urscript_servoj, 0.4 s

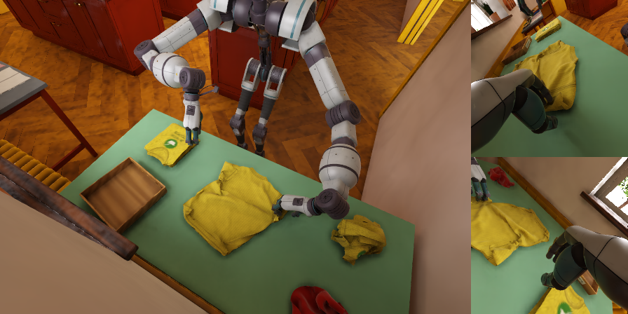R joints 87 34 -68 114 44 -81 52, 699 8 189, 0 0 -100, 94 34 0, 40, tips 21 28 154, 30 88 154, 6 88 154. L joints 70 48 -34 57 93 -88 -85, 761 509 34, 0 0 -100, -18 98 0, 39, tips 22 -28 153, 30 -88 154, 6 -88 154. Torso joints 485. Base. Camera 1206 466 974, -51 -26 -82, -48 88 2
servoj([1.5252, 0.5990, -1.1829, 1.9830, 0.7763, -1.4189, 0.9012]) # right
rq_move(170) # right
set_thumb([0.021, 0.028, 0.154]) # right
set_index([0.030, 0.088, 0.154]) # right
set_middle([0.006, 0.088, 0.154]) # right
servoj([1.2164, 0.8403, -0.5973, 0.9909, 1.6236, -1.5369, -1.4911]) # left
rq_move(171) # left
set_thumb([0.022, -0.028, 0.153]) # left
set_index([0.030, -0.088, 0.154]) # left
set_middle([0.006, -0.088, 0.154]) # left
set_torso([0.485])
set_base([0.000, 0.000, 0.0000])

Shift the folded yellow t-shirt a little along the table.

set_thumb([0.021, 0.028, 0.153]) # right
set_index([0.030, 0.089, 0.155]) # right
servoj([1.2231, 0.8457, -0.5931, 0.9608, 1.6233, -1.5496, -1.5196]) # left
set_base([0.000, 0.000, 0.0002])
